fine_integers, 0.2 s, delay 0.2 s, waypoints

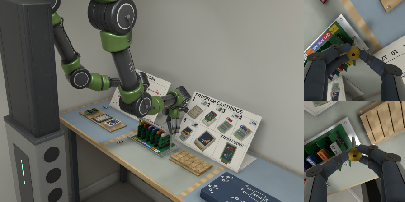R 570 -113 928, -2 -3 -100, -39 -92 3, 15, tips 0 -18 145, 12 14 146, -12 14 146. L 575 132 929, -3 -2 -100, 71 70 -4, 15, tips 0 17 144, 12 -15 145, -12 -15 146. Base. Camera -591 -1047 1754, 67 62 -41, 70 -71 5
57006,-11305,92780,30466,-6225,-259,1492,0,-1768,14457,1152,1421,14551,-1152,1447,14578,57501,13184,92860,-12124,-28797,503,1458,0,1662,14425,1151,-1482,14536,-1151,-1531,14577,0,0,0

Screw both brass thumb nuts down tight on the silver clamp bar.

57103,-11225,93005,25840,-17667,-89,48,0,-424,13926,1152,447,14171,-1152,436,14205,57625,13190,93064,-22338,-22059,173,0,0,171,13784,1152,-727,14259,-1151,-528,14196,65,28,-2
